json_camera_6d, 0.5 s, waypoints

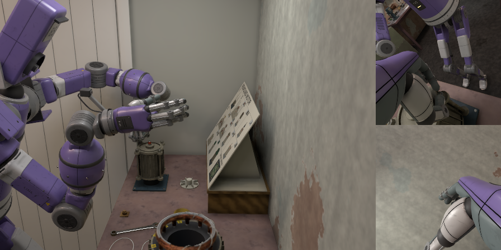R -48 -59 897, 79 -37 49, 58 19 -79, 96, tips 15 -12 123, 21 106 124, 4 106 125, -13 107 122. L -192 68 1477, 1 94 35, 69 -25 67, 5, tips 19 -32 107, 18 -59 109, 6 -45 63, -10 -43 56. Base. Camera 747, 0 -94 -35
{"right": {"position": [-0.048, -0.059, 0.897], "rotation": [-0.202, -0.908, -0.367, 0.584, 0.189, -0.790], "gripper": 0.096, "thumb": [0.015, -0.012, 0.123], "index": [0.021, 0.106, 0.124], "middle": [0.004, 0.106, 0.125], "ring": [-0.013, 0.107, 0.122]}, "left": {"position": [-0.192, 0.068, 1.477], "rotation": [-0.720, -0.236, 0.652, 0.693, -0.253, 0.675], "gripper": 0.005, "thumb": [0.019, -0.032, 0.107], "index": [0.018, -0.059, 0.109], "middle": [0.006, -0.045, 0.063], "ring": [-0.010, -0.043, 0.056]}, "base": [0.000, 0.000, 0.000]}

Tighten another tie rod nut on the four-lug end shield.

{"right": {"position": [-0.048, -0.059, 0.897], "rotation": [-0.205, -0.908, -0.365, 0.584, 0.186, -0.790], "gripper": 0.096, "thumb": [0.015, -0.012, 0.123], "index": [0.021, 0.106, 0.124], "middle": [0.004, 0.106, 0.125], "ring": [-0.013, 0.107, 0.122]}, "left": {"position": [-0.179, 0.039, 1.466], "rotation": [-0.980, -0.063, 0.188, 0.199, -0.346, 0.917], "gripper": 0.012, "thumb": [0.018, -0.028, 0.106], "index": [0.017, -0.066, 0.108], "middle": [0.006, -0.044, 0.072], "ring": [-0.010, -0.040, 0.065]}, "base": [0.000, 0.000, 0.000]}
